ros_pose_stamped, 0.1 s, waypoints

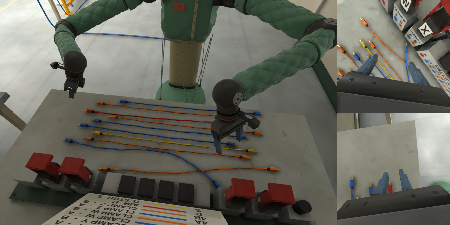R 734 -494 105, 6 -42 -91, -99 -15 1, 30. L 931 228 175, 29 26 -92, 66 -75 0, 85. Base. Camera 1254 53 764, -59 -8 -81, -15 99 1
right_pose: {position: {x: 0.7343, y: -0.4936, z: 0.1054}, orientation: {x: 0.742, y: -0.635, z: 0.163, w: 0.144}}
right_gripper: {position: 0.0296}
left_pose: {position: {x: 0.9311, y: 0.2280, z: 0.1746}, orientation: {x: -0.917, y: -0.346, z: -0.184, w: 0.071}}
left_gripper: {position: 0.0850}
base: {forward: 0.0000, left: 0.0000, turn_left: 0.000}

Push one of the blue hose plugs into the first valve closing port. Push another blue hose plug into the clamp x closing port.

right_pose: {position: {x: 0.8564, y: -0.4684, z: 0.0920}, orientation: {x: 0.681, y: -0.690, z: 0.172, w: 0.173}}
left_pose: {position: {x: 0.9739, y: 0.2341, z: 0.1191}, orientation: {x: -0.883, y: -0.406, z: -0.215, w: 0.100}}
base: {forward: 0.0001, left: -0.0005, turn_left: -0.001}
